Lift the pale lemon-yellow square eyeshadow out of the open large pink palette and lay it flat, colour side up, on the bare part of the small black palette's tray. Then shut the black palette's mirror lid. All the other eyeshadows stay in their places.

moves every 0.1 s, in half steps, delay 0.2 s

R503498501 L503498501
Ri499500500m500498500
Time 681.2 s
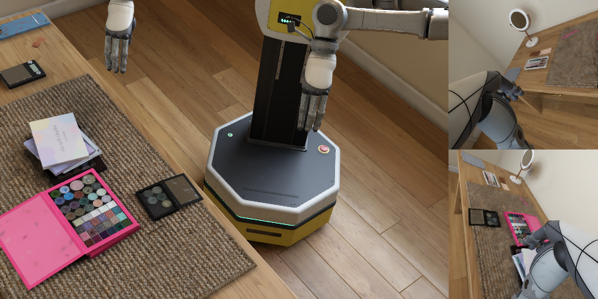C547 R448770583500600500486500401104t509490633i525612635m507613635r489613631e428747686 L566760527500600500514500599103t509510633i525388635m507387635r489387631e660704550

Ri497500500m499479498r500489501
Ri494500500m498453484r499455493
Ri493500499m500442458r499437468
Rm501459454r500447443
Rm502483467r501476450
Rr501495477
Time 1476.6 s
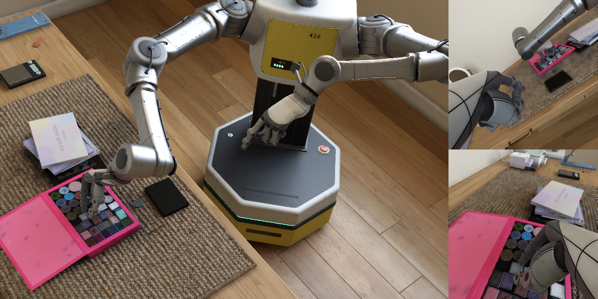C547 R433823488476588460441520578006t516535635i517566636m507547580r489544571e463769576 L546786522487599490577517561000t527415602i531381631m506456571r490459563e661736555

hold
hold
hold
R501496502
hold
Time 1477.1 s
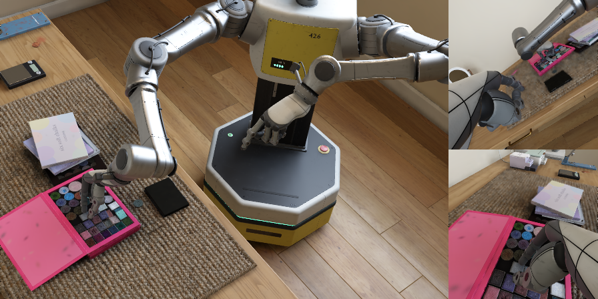C547 R433823488476588460441520578006t516535635i517566636m507547580r489544571e463769576 L546786522487599490577517561000t527415602i531381631m506456571r490459563e661736555

hold
R502494504
R502490504
R502488504
R502486504
hold
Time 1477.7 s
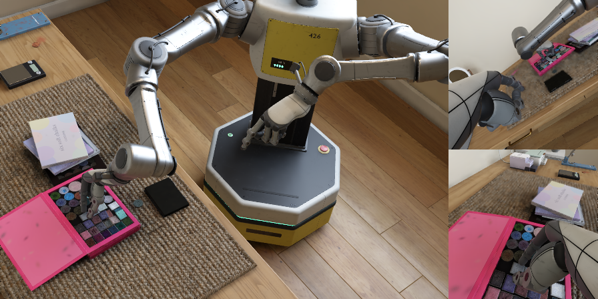C547 R433822488476588460441520578006t516535635i517566636m507547580r489544571e463768576 L546786522487599490577517561000t527415602i531381631m506456571r490459563e661736555

R503494503
hold
hold
R501496502
hold
hold
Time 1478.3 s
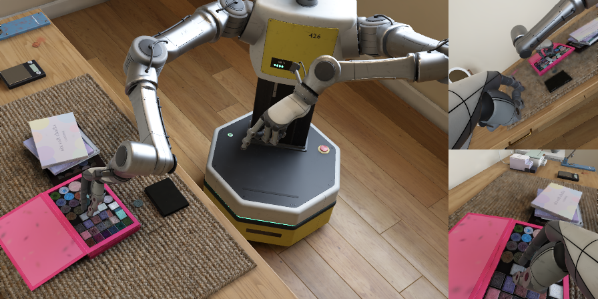C547 R433821488476588460441520578006t516535635i517566636m507547580r489544571e463768576 L546786522487599490577517561000t527415602i531381631m506456571r490459563e661736555

R509496507503492501500t500498500i500502500
R517492510507482501500t500497500i500503500
R523488514509472501500
R526486515509466501500
R528486516511464500500
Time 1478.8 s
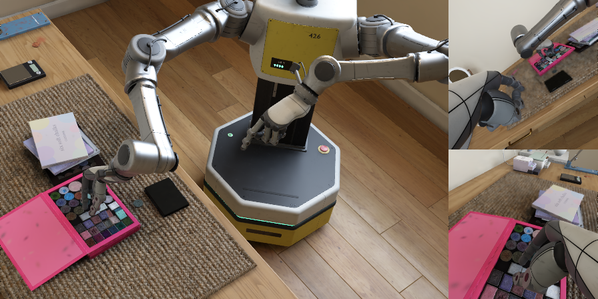C547 R435820489479589461434517574009t516533635i517568636m507547580r489544571e460766579 L546786522487599490577517561000t527415602i531381631m506456571r490459563e661736555

R528488516513464499500
R528488516513464499500
R528488515511464500500
R529488514511464500500e489484515
R528490515512464502500e491484515
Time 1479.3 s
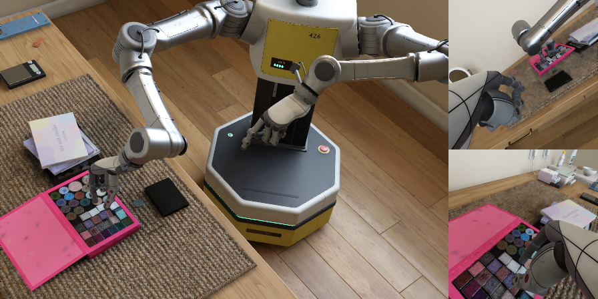C547 R443817493491593465413510549010t515532635i517569636m507547580r489544571e453762586 L546786522487599490577517561000t527415602i531381631m506456571r490459563e661736555

R530492516512464502500
R532492515509464501500
R535494516509464501500
R537496515508464503500
R537498515506464504500
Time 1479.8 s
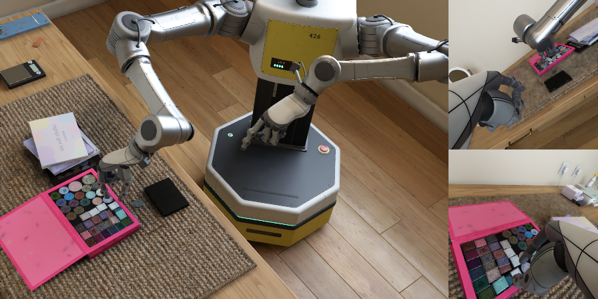C547 R451816497500596473402505518010t515532635i517569636m507547580r489544571e449758592 L546786522487599490577517561000t527415602i531381631m506456571r490459563e661736555

R535500516506464504500
R529502514507470501500
R523500510505476502500e496496506
R518500508503482501500e499494503
R514498507503488501500
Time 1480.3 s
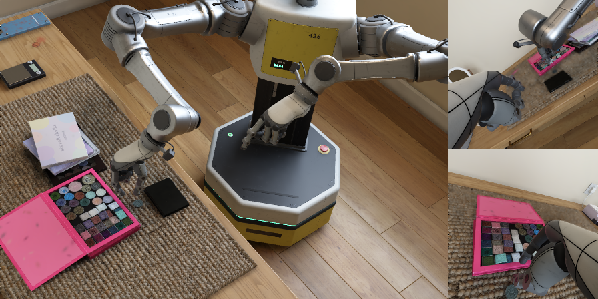C547 R459817501504598480401502488010t515532635i517569636m507547580r489544571e446757596 L546786522487599490577517561000t527415602i531381631m506456571r490459563e661736555

R507498506502494499500
R503498503
hold
hold
R503506503500494500500
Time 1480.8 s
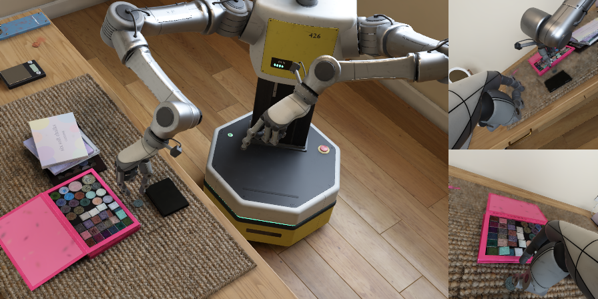C547 R462817502505598482402502480010t515532635i517569636m507547580r489544571e446756597 L545786522487599490577517561000t527415602i531381631m506456571r490459563e661736555

R506514504500486500500
R506522504500480500500
R509524505498476501500
R509524505498482501500
R504518505500492500500
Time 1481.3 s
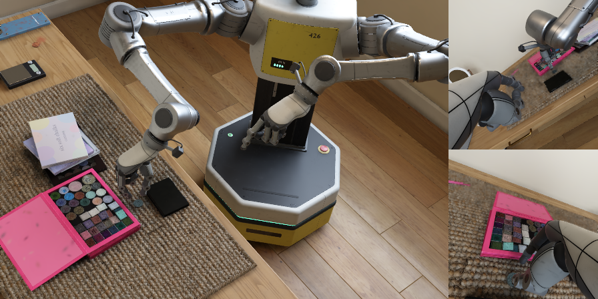C547 R463821502508598483406502467010t515532635i517569636m507547580r489544571e443758600 L545786522487599490577517561000t527415602i531381631m506456571r490459563e661736555

R503512503
R503508501500498500500
R503504501
hold
hold
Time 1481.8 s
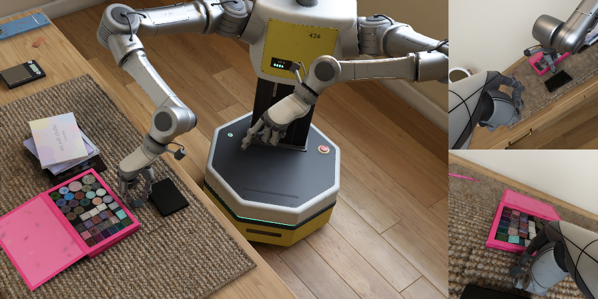C547 R463825503508598483407501463010t515532635i517569636m507547580r489544571e442760600 L546786522487599490577517561000t527415602i531381631m506456571r490459563e661736555

hold
R501502502
R501504502
R503506501
R503504501
R503504501
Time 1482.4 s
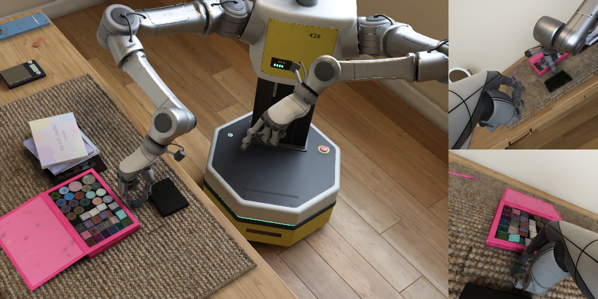C547 R463827503508598483407502463010t515532635i517569636m507547580r489544571e442761600 L545786522487599490577517561000t527415602i531381631m506456571r490459563e661736555

hold
hold
hold
R503498501
hold
hold
R501498502
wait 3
R503498501
hold
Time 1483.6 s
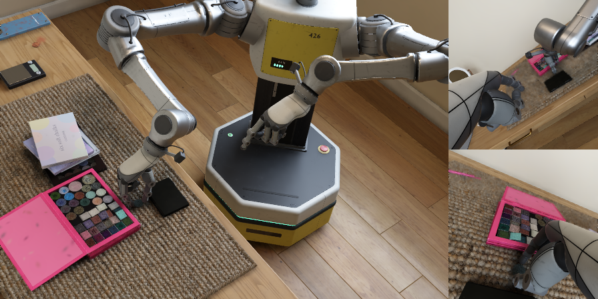C547 R463828503508598483407502463010t515532635i517569636m507547580r489544571e442762600 L546786522487599490577517561000t527415602i531381631m506456571r490459563e661736555

hold
R501498502
hold
hold
hold
R503498501
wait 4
R501498502
hold
hold
hold
R503496501
hold
hold
hold
Rt501505500i500496500
Rt501507500i500494500
Rt501507500
Rt501506500i500499500
Rt501506500
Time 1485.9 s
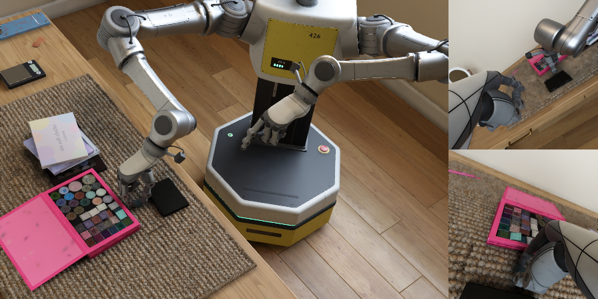C547 R463828502508598483407502463004t516536635i517565636m507547580r489544571e442762600 L545786522487599490577517561000t527415602i531381631m506456571r490459563e661736555

Rt501506500
Rt500502499i500497499
Rt500502498m500500499r500500499
Rm500500498r500500498
hold
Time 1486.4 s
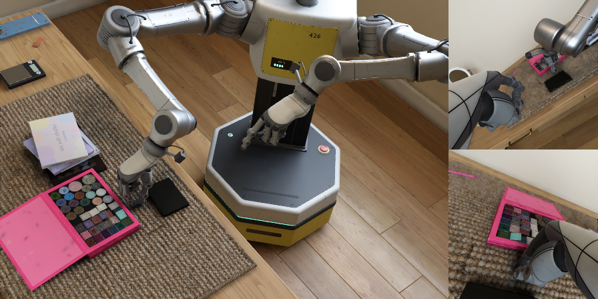C547 R464828502508598483407502463000t517541635i517564636m507547580r489544571e442762600 L546786522487599490577517561000t527415602i531381631m506456571r490459563e661736555

Rm500500498r500500498
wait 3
Rt500504499i500496499m500500499
R501496502i501496499m500500498r500500499
R501494502
R503492501r500501498
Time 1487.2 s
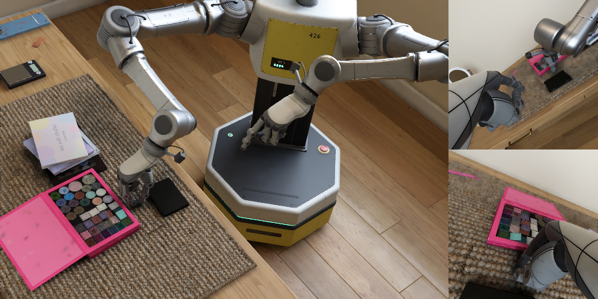C547 R463828502508598483407501463000t517541634i517564635m507548577r489544568e442762600 L546786522487599490577517561000t527415602i531381631m506456571r490459563e661736555

R503490501m500499499
R503488501
R501486502
R501484502
hold
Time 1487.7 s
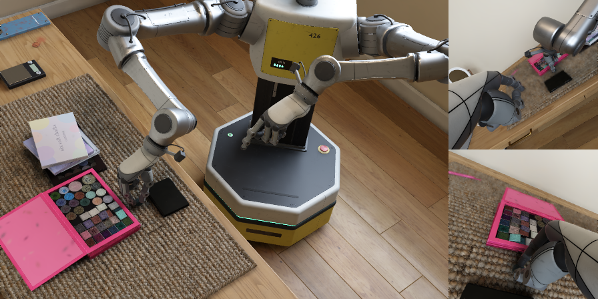C547 R463826502508598483407502463000t517540634i517563636m507547575r489545566e442761600 L546786522487599490577517561000t527415602i531381631m506456571r490459563e661736555

hold
hold
R498486501
R493474499500498500500e502486504
R479468496497494499500
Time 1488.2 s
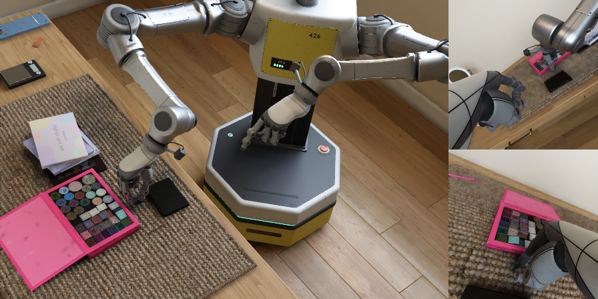C547 R463824502508598483407502463000t517540634i517563636m507547575r489545566e442760600 L545786522487599490577517561000t527415602i531381631m506456571r490459563e661736555

R466472492496488500500
R457480490495486498500
R452488489492484497500
R452492489492484497500
R451494490492484497500
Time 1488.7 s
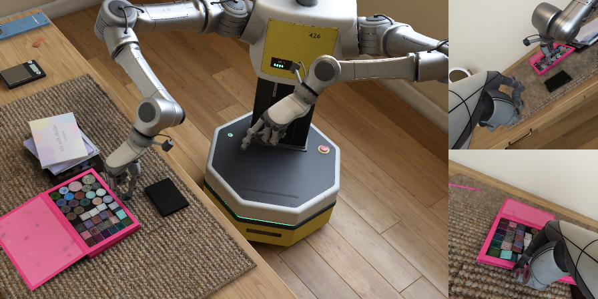C547 R454818500512597481412502453000t517541634i517563636m507547575r489545566e439759606 L545786522487599490577517561000t527415602i531381631m506456571r490459563e661736555

R452496487492486497500
R452500487492486497500
R452504487492486497500e494506511
R454504489492486497500
R461504490494488496500
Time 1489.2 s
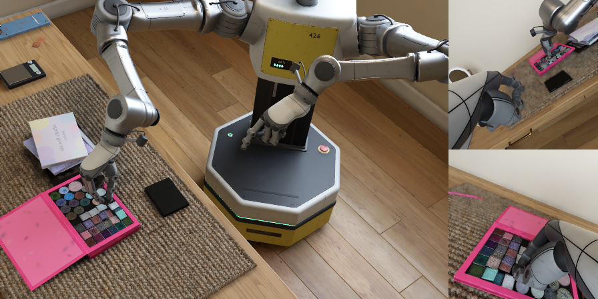C547 R441819496518596477419502441000t517541634i517563636m507547575r489545566e436761611 L545786522487599490577517561000t527415602i531381631m506456571r490459563e661736555

R471506492497492497500
R481508497497496499500
R491508499
hold
hold
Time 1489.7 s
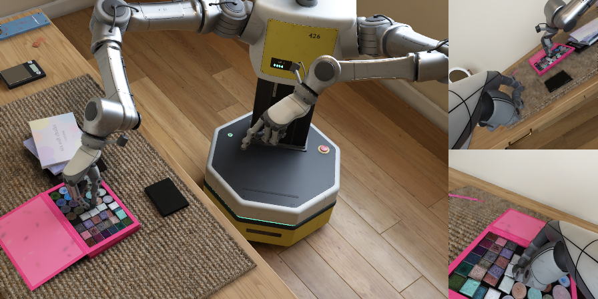C547 R433821494522595476423502436000t517541634i517563636m507547575r489545566e435762612 L545786522487599490577517561000t527415602i531381631m506456571r490459563e661736555

R503498501
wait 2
R501500502498500501500
R501502502
R501502502497500499500
R503502501
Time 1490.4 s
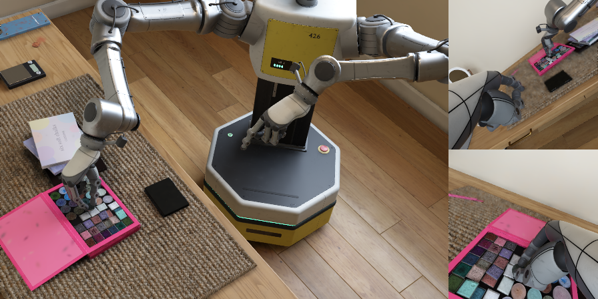C547 R433822493522594475423501436000t517541634i517563636m507547575r489545566e435763612 L546786522487599490577517561000t527415602i531381631m506456571r490459563e661736555

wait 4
R501498502
hold
hold
R503498503
hold
hold
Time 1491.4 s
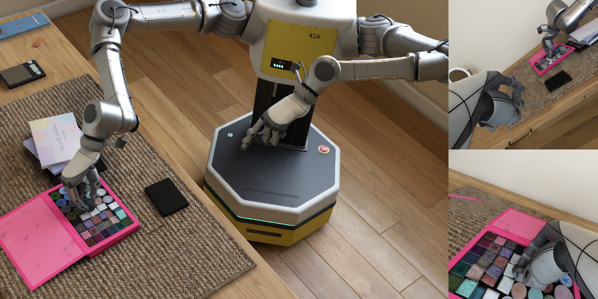C547 R433823493522594475423501436000t517541634i517563636m507547575r489545566e435763613 L545786522487599490577517561000t527415602i531381631m506456571r490459563e661736555

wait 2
Rt500501500i500499500m500500502r500499502
Rt499497500i499501500r500499504
Rt499496500i499502500m500500502r500499505
Rt499496500m500500502
Ri500501500m500500502
Rm500500502
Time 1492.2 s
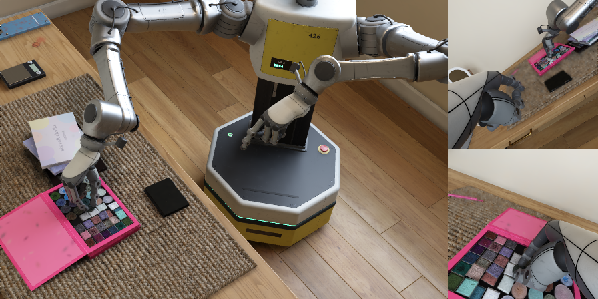C547 R433823494522594475423501436002t516538634i517564636m507547577r489543571e435764613 L545786522487599490577517561000t527415602i531381631m506456571r490459563e661736555

hold
R501494502
R501490502
R503484501
R503480501
R507474506
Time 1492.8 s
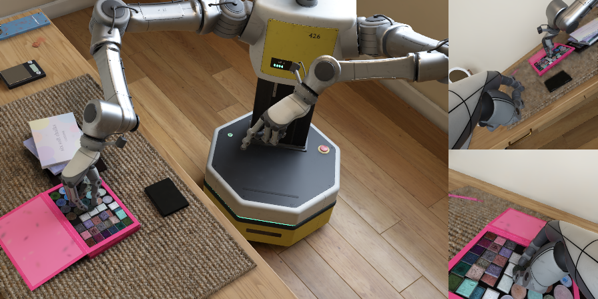C547 R433822494522594475423501436003t516536634i517565636m507547580r489543572e435763613 L545786522487599490577517561000t527415602i531381631m506456571r490459563e661736555

R512468514502502499500
R523460525503502501500
R538456539503500503500
R546458548503500503500
R548464554504500505500
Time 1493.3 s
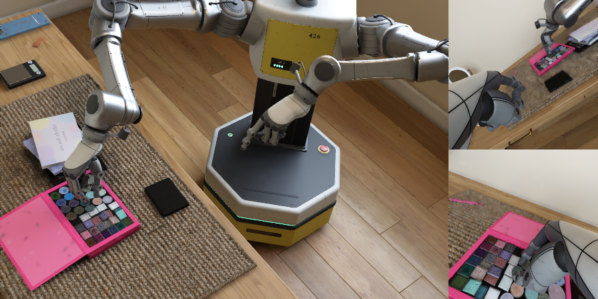C547 R436814497522594475423501437003t516536634i517565636m507547580r489543572e434759617 L545786522487599490577517561000t527415602i531381631m506456571r490459563e661736555

R545472551e497476525
R540480544503498503500e498482520
R531484533503498503500
R523488525
R515492515503500501500
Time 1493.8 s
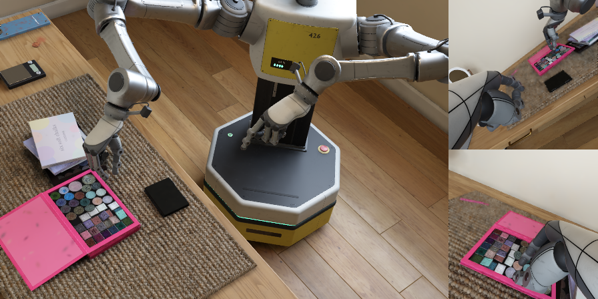C547 R447807510518596477423499436003t516536634i517565636m507547580r489543572e432754625 L546786522487599490577517561000t527415602i531381631m506456571r490459563e661736555

R508494508
hold
R503498501
hold
hold
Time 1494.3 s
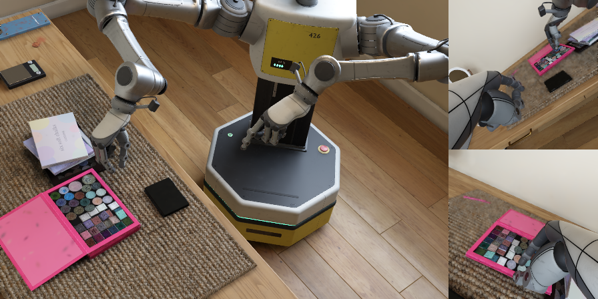C547 R449806512517596478423500436003t516536634i517565636m507547580r489543572e432754626 L545786522487599490577517561000t527415602i531381631m506456571r490459563e661736555

R504478509t500498500i500502500
R505456517t499495500i499505500
R504436526t498492500i499508500
R504426531t498490500i499510500
R508424536t498489500i500511500
R509426542t498489500i500511500
